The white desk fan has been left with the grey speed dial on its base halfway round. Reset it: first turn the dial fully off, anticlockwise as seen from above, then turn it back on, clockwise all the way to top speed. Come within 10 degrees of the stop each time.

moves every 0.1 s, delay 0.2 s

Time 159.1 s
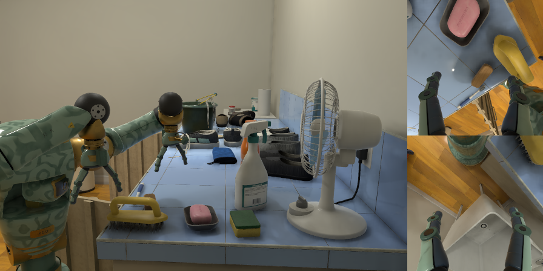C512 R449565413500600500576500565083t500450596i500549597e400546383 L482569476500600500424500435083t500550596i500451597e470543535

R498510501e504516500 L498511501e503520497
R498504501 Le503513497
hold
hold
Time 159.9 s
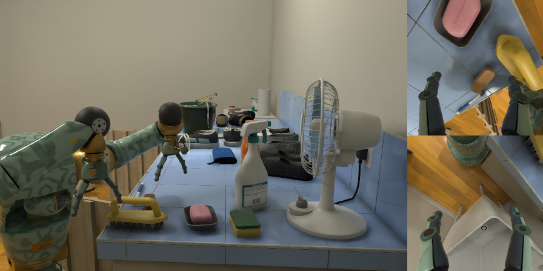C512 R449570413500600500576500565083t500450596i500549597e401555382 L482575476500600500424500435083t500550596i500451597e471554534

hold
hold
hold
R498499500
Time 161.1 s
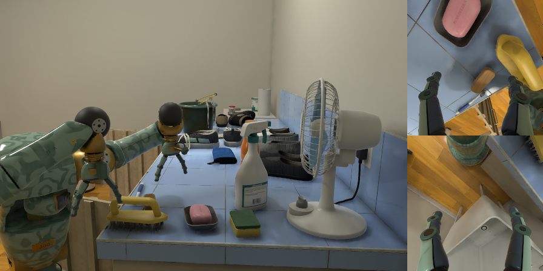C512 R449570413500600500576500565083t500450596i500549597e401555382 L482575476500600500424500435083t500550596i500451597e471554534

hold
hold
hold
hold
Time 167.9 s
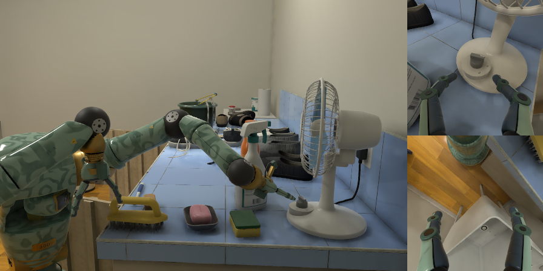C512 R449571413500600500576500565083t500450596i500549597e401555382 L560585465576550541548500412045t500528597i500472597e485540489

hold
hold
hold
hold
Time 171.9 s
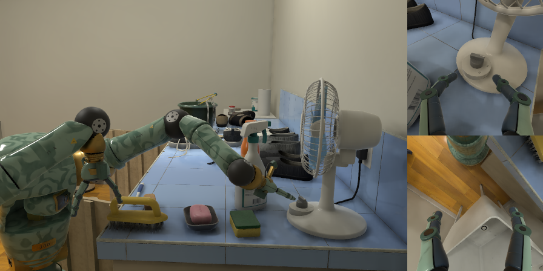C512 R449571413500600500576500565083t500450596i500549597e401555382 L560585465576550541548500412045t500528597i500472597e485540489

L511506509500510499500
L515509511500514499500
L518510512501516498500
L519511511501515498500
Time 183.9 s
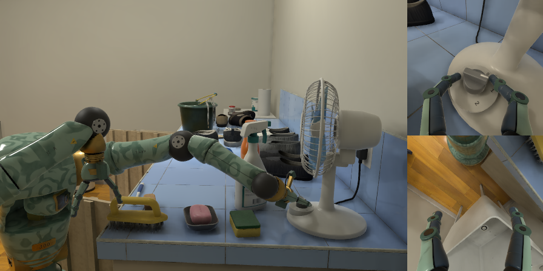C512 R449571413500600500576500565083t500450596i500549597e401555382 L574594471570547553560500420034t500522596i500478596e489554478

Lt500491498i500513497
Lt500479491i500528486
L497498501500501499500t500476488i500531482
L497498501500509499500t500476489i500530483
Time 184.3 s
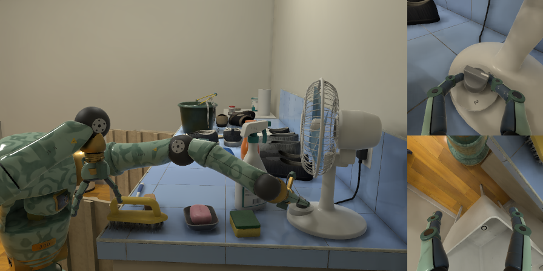C512 R449570413500600500576500565083t500450596i500549597e401555382 L574594471569547555562500422026t500519597i500482596e489556475

L496497502500518500500t500476489i500530483
L495498502500523500500t500476488i500532481e498482532
L496498502500524500500t500475487i500533480
L496498502500524500500t500475488i500531482
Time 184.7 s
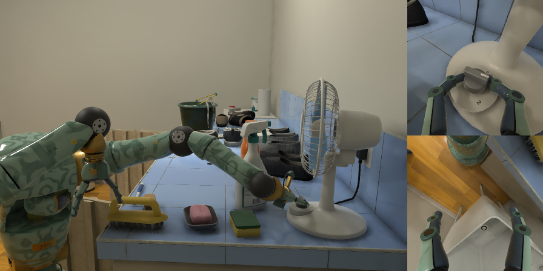C512 R449571413500600500576500565083t500450596i500549597e401555382 L574594471578547542548500412024t500518596i500483596e488551481

L496498502500522500500t500476489i500530483
L496498501500514500500
Lt500478490i500529485
hold
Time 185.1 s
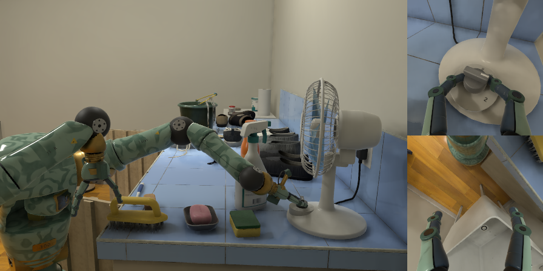C512 R449570413500600500576500565083t500450596i500549597e401555382 L574594471587547515517500401024t500518596i500483596e487546495

Li500528485
L498498500t500479491i500528486
hold
hold
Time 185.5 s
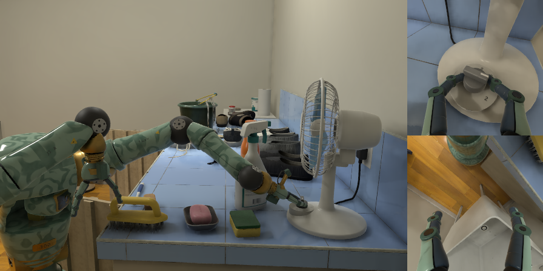C512 R449571413500600500576500565083t500450596i500549597e401555382 L574594471587547513515500401024t500518596i500483596e487546496

hold
hold
hold
hold
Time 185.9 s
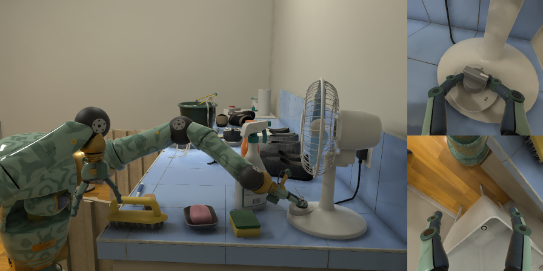C512 R449571413500600500576500565083t500450596i500549597e401555382 L574594471587547513515500401024t500518596i500483596e487546496

hold
hold
Lt500488496i500517494
Lt500499500i500502500
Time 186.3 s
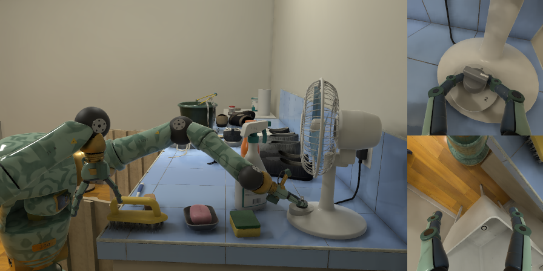C512 R449571413500600500576500565083t500450596i500549597e401555382 L574594471587547513515500401024t500518596i500483596e487546496

Lt500502500i500498500
Lt500504500i500497500
Lt500505500i500495500
Lt500505500i500495500
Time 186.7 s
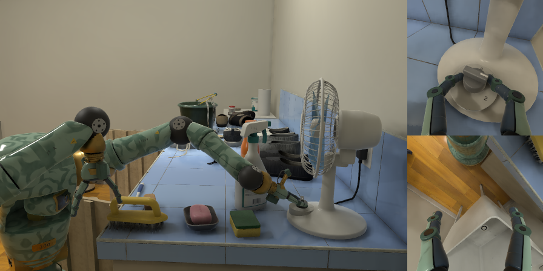C512 R449570413500600500576500565083t500450596i500549597e401555382 L574594471587547513515500401028t500520596i500480597e487546496

Lt500503500
Li500498500
L498499500500496500500
L498499500500486500500
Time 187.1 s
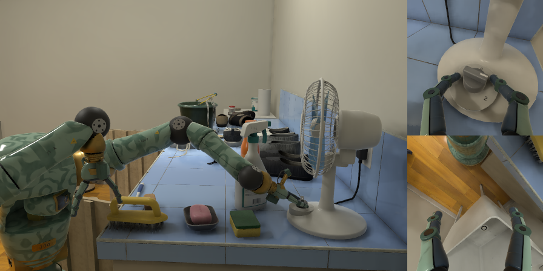C512 R449571413500600500576500565083t500450596i500549597e401555382 L574594471587547513515500401038t500524596i500476597e487546496

L497498499500479500500
L497498499500476500500
L498498499500476499500
L499499499500476499500
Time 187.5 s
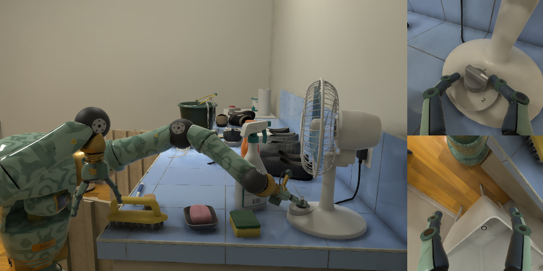C512 R449571413500600500576500565083t500450596i500549597e401555382 L573594471582547532537500407038t500525596i500476597e487547489

L499499499500480500500t500495500i500505500
L498499499
Lt500495500i500505500
L497498501500500500500t500495500i500505500
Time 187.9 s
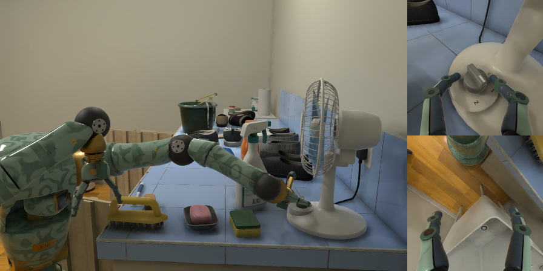C512 R449571413500600500576500565083t500450596i500549597e401555382 L574594471568547556563500423035t500523596i500477597e489556475

Lt500492498i500511497
Lt500481493i500526488
Lt500473485i500536475
Lt500474487i500534478
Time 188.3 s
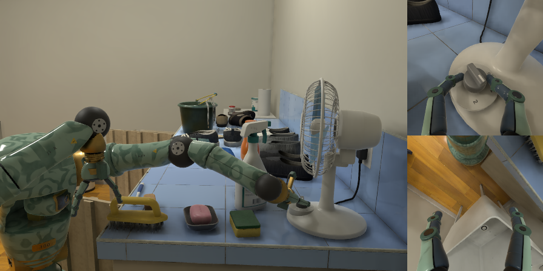C512 R449570413500600500576500565083t500450596i500549597e401555382 L574594471568547556564500423026t500519596i500482597e489557474

L497498501500504500500i500533480
L496498502500514499500t500476488i500532481
L496498503500522499500i500532482
L496498503500525500500t500477489i500531483
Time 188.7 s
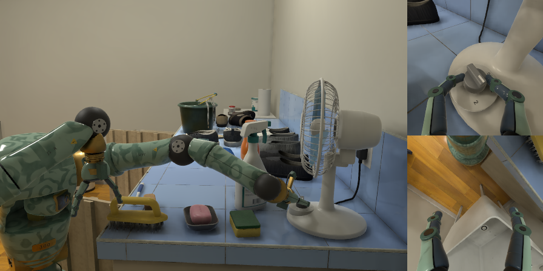C512 R449571413500600500576500565083t500450596i500549597e401555382 L574594471571547553560500420023t500517596i500483596e489556475

L496498503500525500500
L496498503500525500500t500478490i500530484
L496499502500520500500i500529485
L496499501500511500500t500479491i500528486
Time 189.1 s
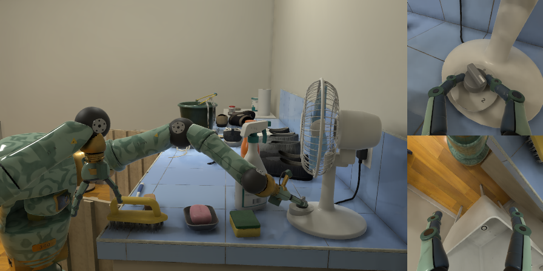C512 R449571413500600500576500565083t500450596i500549597e401555382 L574594471585546524527500404024t500518596i500483596e487547489

Lt500480491i500527486
Lt500480492i500526488
Lt500481492i500525488
L498498500
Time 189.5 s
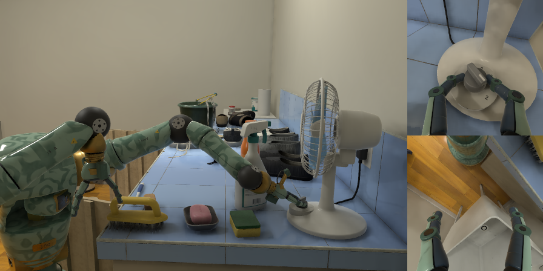C512 R449571413500600500576500565083t500450596i500549597e401555382 L573594471588547511513500401024t500518596i500483596e486545496

hold
hold
hold
hold
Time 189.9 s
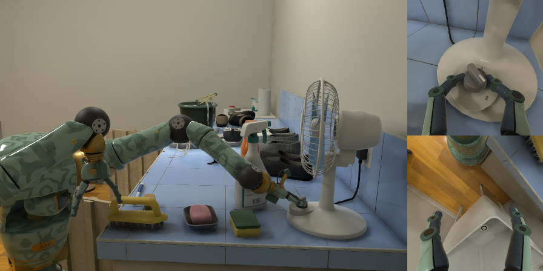C512 R449571413500600500576500565083t500450596i500549597e401555382 L573594471588547511513500401024t500518596i500483596e486545496

hold
hold
hold
Lt500484494i500521491
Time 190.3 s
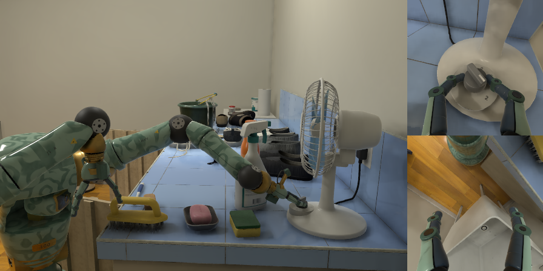C512 R449571413500600500576500565083t500450596i500549597e401555382 L573594471588547511513500401024t500518596i500483596e486545496

Lt500493498i500510497
Lt500501500i500499500
Lt500503500i500497500
Lt500503500i500497500
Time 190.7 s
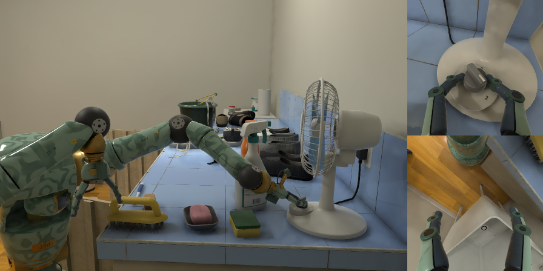C512 R449571413500600500576500565083t500450596i500549597e401555382 L573594471588547511513500401025t500519596i500483596e486545496

hold
Lt500503500i500497500
L493496499500498500500t500514500i500485500
L485492498500495500500t500514500i500485500
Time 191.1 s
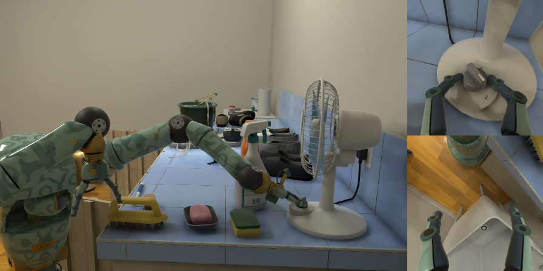C512 R449571413500600500576500565083t500450596i500549597e401555382 L573594471588547511513500401031t500522596i500479596e486545496

L476486492500490500500t500512500i500487500
L468481486500486500500
L465479481500484500500e495487487
L466479479500484500500e498495489
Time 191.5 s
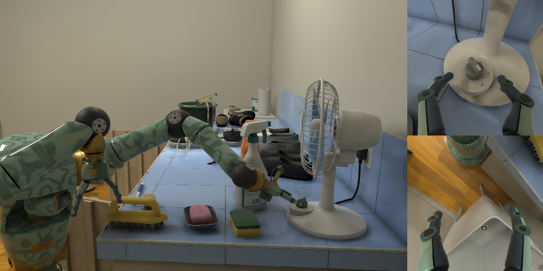C512 R449570413500600500576500565083t500450596i500549597e401555382 L566590469586547521523500403059t500536596i500465597e485542496

L471482481500486500500e500499488
L476485484500488500500e501501487
L485490490500493500500e501501490
Le501501494
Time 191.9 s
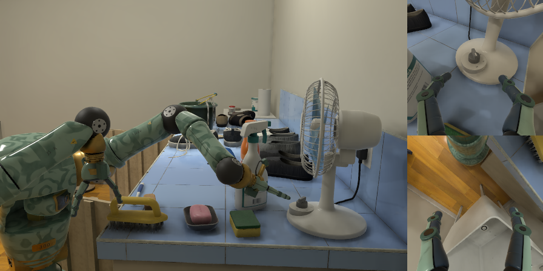C512 R449571413500600500576500565083t500450596i500549597e401555382 L553582461579547539544500410062t500537596i500464597e483537491

L498498500
hold
hold
hold
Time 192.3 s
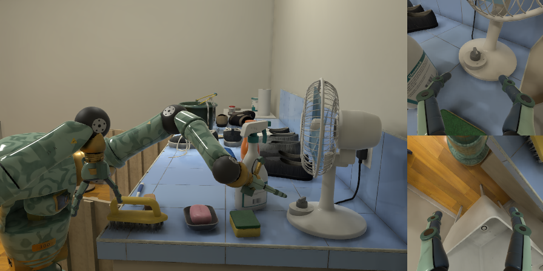C512 R449570413500600500576500565083t500450596i500549597e401555382 L551580459578547542548500412062t500537596i500464597e483537490

hold
hold
hold
hold
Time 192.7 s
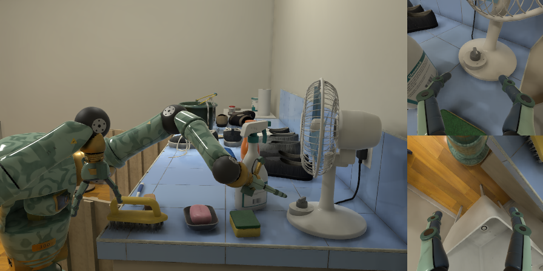C512 R449571413500600500576500565083t500450596i500549597e401555382 L551580459578547542548500412062t500537596i500464597e483537490

hold
hold
hold
hold
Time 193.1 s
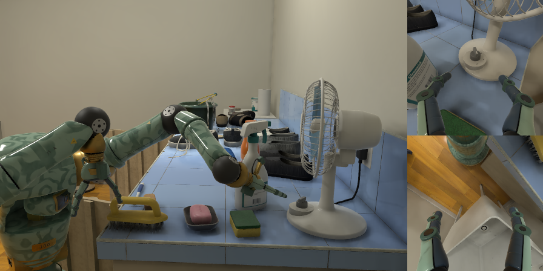C512 R449571413500600500576500565083t500450596i500549597e401555382 L551580459578547542547500412062t500537596i500464597e483537490

hold
hold
hold
hold
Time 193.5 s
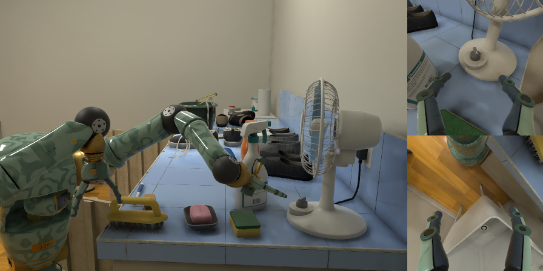C512 R449571413500600500576500565083t500450596i500549597e401555382 L551580459578547542547500412062t500537596i500464597e483537490

done
